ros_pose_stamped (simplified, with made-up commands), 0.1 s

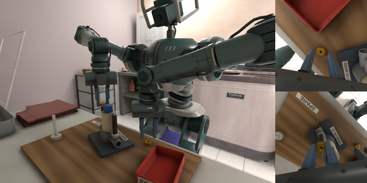R 414 -42 952, 0 0 -100, -85 53 0, 23. L 344 128 858, -1 -1 -100, 73 -68 0, 32. Base. Camera 714 437 1125, -70 -68 -23, -70 72 0
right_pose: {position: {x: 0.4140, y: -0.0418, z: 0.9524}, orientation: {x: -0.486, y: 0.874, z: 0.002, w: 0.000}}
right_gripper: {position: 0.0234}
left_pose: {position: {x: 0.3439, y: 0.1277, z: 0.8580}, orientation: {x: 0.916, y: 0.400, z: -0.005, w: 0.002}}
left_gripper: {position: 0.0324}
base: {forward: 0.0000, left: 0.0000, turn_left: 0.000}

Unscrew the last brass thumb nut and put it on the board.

right_pose: {position: {x: 0.4132, y: -0.0441, z: 0.9523}, orientation: {x: -0.677, y: 0.736, z: -0.001, w: 0.005}}
right_gripper: {position: 0.0005}
left_pose: {position: {x: 0.3436, y: 0.1274, z: 0.8582}, orientation: {x: 0.916, y: 0.400, z: -0.005, w: 0.001}}
base: {forward: 0.0001, left: 0.0000, turn_left: 0.000}
